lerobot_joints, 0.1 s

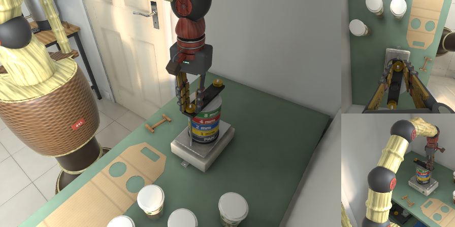R joints -12 25 24 73 0 58 -85, 684 137 254, -1 0 -100, -99 -12 1, 28. Torso joints 248. Base. Camera 943 -265 675, -47 56 -69, 81 59 -7
{"j1.pos": -11.8, "j2.pos": 24.8, "j3.pos": 24.0, "j4.pos": 73.0, "j5.pos": -0.1, "j6.pos": 58.3, "j7.pos": -84.9, "grip.pos": 21, "t1.pos": 247.9, "forward.pos": 0.0, "left.pos": 0.0, "turn_left.pos": 0.0}

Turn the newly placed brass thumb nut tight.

{"j1.pos": -11.6, "j2.pos": 25.2, "j3.pos": 23.8, "j4.pos": 72.6, "j5.pos": 0.1, "j6.pos": 58.6, "j7.pos": -56.9, "grip.pos": 13, "t1.pos": 247.9, "forward.pos": 0.0, "left.pos": 0.1, "turn_left.pos": 0.0}
